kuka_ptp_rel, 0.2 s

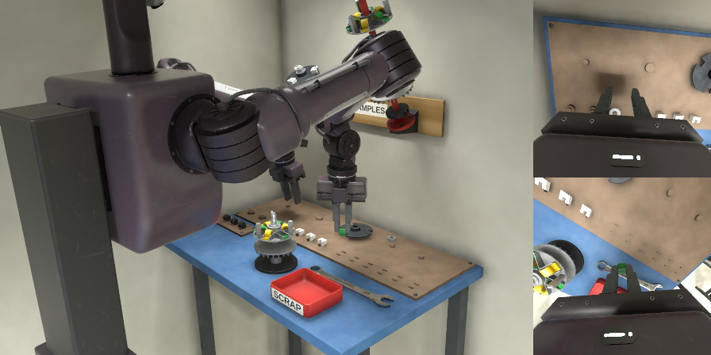R joints 109 17 -125 91 -61 17 -47, 512 -86 963, 1 0 -100, 49 -87 0, 14. L joints 97 23 -125 61 -54 13 -53, 662 212 924, 21 -2 -98, -12 -99 0, 34. Torso joints 788. Base. Camera -411 -786 1472, 66 68 -31, 70 -71 -5

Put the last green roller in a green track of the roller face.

R: PTP_REL {A1 4.77, A2 -3.40, A3 -0.41, A4 4.74, A5 1.95, A6 2.60, A7 -14.80}
R: GRIP(0.0)
L: PTP_REL {A1 -0.47, A2 -0.12, A3 -0.09, A4 -0.27, A5 0.39, A6 -0.14, A7 -0.01}
SET_torso({t1 4.3})
